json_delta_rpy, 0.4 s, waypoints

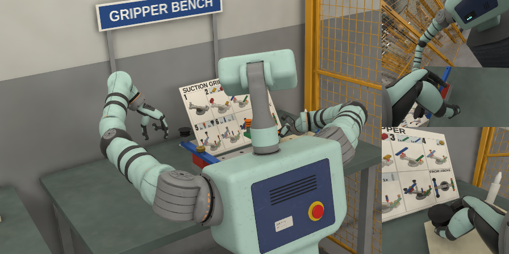R 676 -516 40, 50 50 -71, 71 -71 1, 16, tips 12 23 104, 18 53 105, 4 50 105. L 570 57 234, 0 0 -100, 51 86 0, 31, tips 13 -9 104, 13 -70 105, 6 -37 62. Base. Camera -849 682 845, 83 -44 -36, -49 -87 -7

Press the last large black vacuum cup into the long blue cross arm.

{"right": {"position": {"x": -0.2, "y": 0.2, "z": 0.4}, "grip": 0.00, "thumb": {"thumb_x": 1.9, "thumb_y": 15.3, "thumb_z": -3.9}, "index": {"index_x": -1.0, "index_y": -9.3, "index_z": -2.8}, "middle": {"middle_x": 0.0, "middle_y": -5.5, "middle_z": -2.9}}, "left": {"position": {"x": -0.1, "y": 0.0, "z": 0.1}, "thumb": {"thumb_x": 0.5, "thumb_y": 0.2, "thumb_z": 0.0}, "index": {"index_x": 0.1, "index_y": -0.4, "index_z": 0.2}, "middle": {"middle_x": 0.0, "middle_y": 0.0, "middle_z": 0.1}}}
